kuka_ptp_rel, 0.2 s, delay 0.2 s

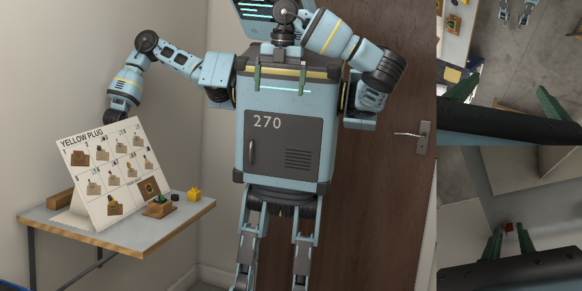R joints 47 120 -98 113 -92 32 -87, 70 -641 36, -1 -9 -100, 99 -14 0, 29. L joints 121 13 -69 88 113 -115 85, 365 27 463, 0 0 -100, 0 100 0, 110. Torso joints 512. Base. Camera 1828 285 714, -92 -27 -27, -29 96 5

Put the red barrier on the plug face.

R: PTP_REL {A1 -0.08, A2 -0.25, A3 -0.17, A4 -0.11, A5 -0.27, A6 -0.23, A7 0.29}
